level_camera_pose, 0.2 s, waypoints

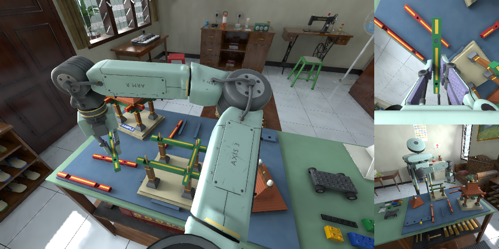R -241 391 329, -1 100 1, 89 0 45, 15. Base. Camera 566, 0 66 75, 100 0 0
R440598332499600501589500545015 B500500500

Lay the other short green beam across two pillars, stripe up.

R447592332500600501596500529000
